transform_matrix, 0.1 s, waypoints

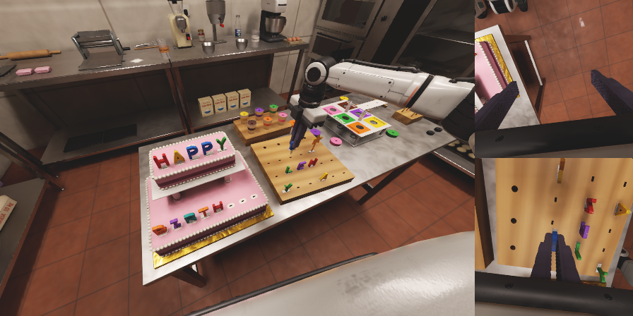R 532 -350 128, 0 0 -100, -100 -6 0, 8. L 393 411 320, 0 1 -100, 0 100 1, 128. Base. Head -15 48. Camera 146 -20 550, 65 -17 -74, -26 -97 0
right matrix: 0.064 -0.998 0.001 0.532 -0.998 -0.064 -0.001 -0.350 0.001 -0.001 -1.000 0.128; gripper: 0.008
left matrix: -1.000 0.000 -0.002 0.393 -0.001 1.000 0.005 0.411 0.002 0.005 -1.000 0.320; gripper: 0.128
base: 0.000 0.000 0.000
head: -0.261 0.838

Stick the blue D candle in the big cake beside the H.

right matrix: 0.064 -0.998 -0.003 0.505 -0.998 -0.064 -0.002 -0.304 0.002 0.003 -1.000 0.171; gripper: 0.007
left matrix: -1.000 0.000 0.000 0.392 0.000 1.000 0.000 0.411 0.000 0.000 -1.000 0.320
head: -0.263 0.837
